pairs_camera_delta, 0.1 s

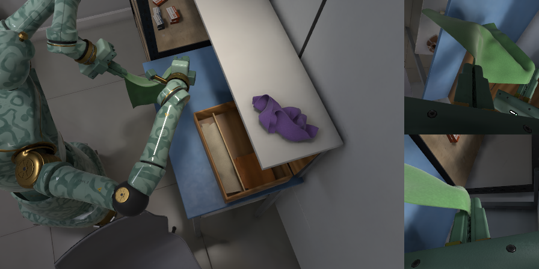R -54 -238 1068, 12 -67 73, 7 -73 -68, 2. L -252 -195 1046, 57 27 77, 73 -60 -33, 2. Base. Camera 1144, 0 -40 -92

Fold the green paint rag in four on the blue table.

R: position x=+16 y=-1 z=+2 rotation rx=+2.0 ry=+0.7 rz=+0.5 grip=-1 | L: position x=+13 y=+1 z=+2 rotation rx=+0.0 ry=+0.0 rz=-0.1 grip=-1 | base forward=+0 left=+0 turn_left=+0.0
